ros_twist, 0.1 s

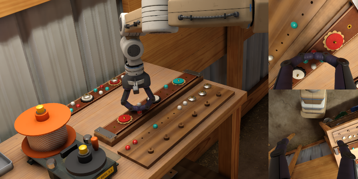R 284 16 304, 0 0 -100, 0 100 0, 126, tips 0 -74 146, 0 74 147. L 375 545 39, 0 0 -100, 34 94 0, 0, tips 0 8 130, 0 -5 131. Base. Camera -618 887 717, 83 -28 -49, -37 -92 -11

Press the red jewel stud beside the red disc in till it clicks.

right_twist: {linear: {x: -0.004, y: -0.005, z: 0.001}, angular: {x: 0.00, y: 0.00, z: 0.00}}
right_gripper: {position: 0.126}
right_thumb: {thumb_x: 0.000, thumb_y: 0.000, thumb_z: 0.000}
right_index: {index_x: 0.000, index_y: 0.000, index_z: 0.000}
left_twist: {linear: {x: 0.000, y: -0.001, z: -0.055}, angular: {x: 0.00, y: 0.00, z: 0.00}}
left_gripper: {position: 0.000}
left_thumb: {thumb_x: 0.000, thumb_y: -0.070, thumb_z: -0.045}
left_index: {index_x: 0.000, index_y: 0.097, index_z: -0.079}
cmd_vel: {linear: {x: 0.000, y: 0.000}, angular: {z: 0.00}}
